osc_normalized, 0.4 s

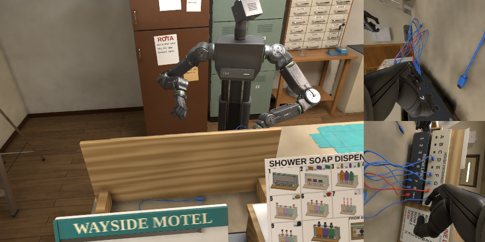R 469 -303 247, 56 -47 -68, 64 77 0, 16, tips 14 20 91, 14 60 91, 5 37 63, -9 34 56, -18 33 49. L 529 81 110, 73 5 -68, -6 100 0, 16, tips 14 -20 90, 14 -59 92, 5 -37 62, -9 -34 55, -18 -33 49. Base. Camera 1654 -3 1019, -82 -18 -54, -19 98 -4

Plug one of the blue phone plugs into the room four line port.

[0.000, 0.000, 0.000, 0.000, 0.000, 0.000, 0.60, 0.000, 0.000, 0.000, 0.000, 0.000, 0.000, 0.000, 0.000, 0.000, 0.000, 0.000, 0.000, 0.000, 0.000, 0.000, -0.096, -0.028, -0.091, 0.000, 0.000, 0.000, 0.61, 0.000, 0.000, 0.000, 0.000, 0.000, 0.000, 0.000, 0.000, 0.000, 0.000, 0.000, 0.000, 0.000, 0.000, 0.000, 0.000, 0.000, 0.000]
